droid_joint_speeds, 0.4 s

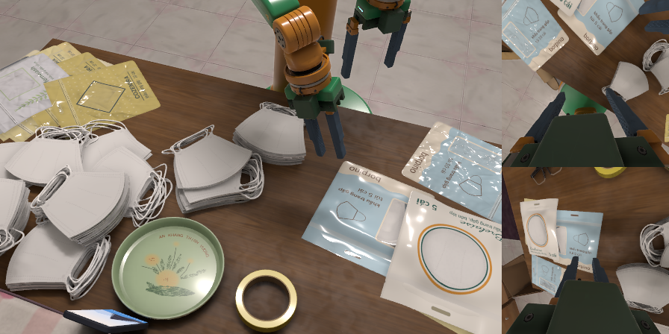R joints 1 15 -10 82 27 -64 52, 354 -162 142, 27 23 -93, -70 -61 -36, 27. L joints 7 -7 -54 90 1 -99 55, 226 -28 190, 0 0 -100, 0 -100 0, 80. Torso joints 632. Camera 808 -473 755, -59 22 -78, 34 94 0

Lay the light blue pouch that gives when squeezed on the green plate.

[0.00, -0.01, -0.01, -0.02, 0.00, 0.02, 0.00, 0.67, -0.01, 0.01, 0.00, 0.00, 0.00, 0.01, 0.00, 0.00, -0.088]
